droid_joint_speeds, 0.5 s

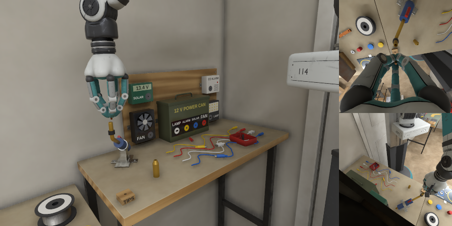R joints 20 38 93 0 49 -164, 606 -203 1077, 0 0 -100, -81 59 0, 2, tips 0 -8 147, 8 -2 150, 6 8 147, -6 8 147, -9 -3 147. Torso joints 844. Camera 529 363 1194, -14 -96 -23, -99 15 -4

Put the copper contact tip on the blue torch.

[0.07, 0.06, -0.13, 0.01, 0.07, -0.17, 1.00, 0.000, 0.000, 0.000, 0.000, 0.000, 0.000, 0.000, 0.000, 0.000, 0.000, 0.000, 0.000, 0.000, 0.000, 0.000, 0.000]
